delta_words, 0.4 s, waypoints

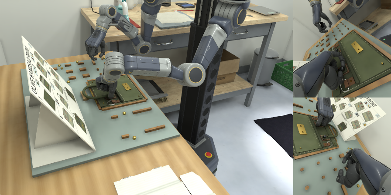R -218 567 1196, 0 100 0, -51 0 -86, 11, tips 17 28 106, 18 66 108, 6 43 74, -10 40 66, -22 39 59. L -127 616 942, 0 100 1, 41 1 -91, 0, tips 8 -36 107, 28 -57 108, 7 -45 70, -10 -42 62, -22 -41 56. Base. Camera 640, 2 55 84, 100 -4 0

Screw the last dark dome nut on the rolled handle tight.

R right 0 open 1t500500501i500500500m500500500r500500499l500500500 L left 1 down 1 open 8t507506499i493493499m500500500r500500499l500500500 B500500500
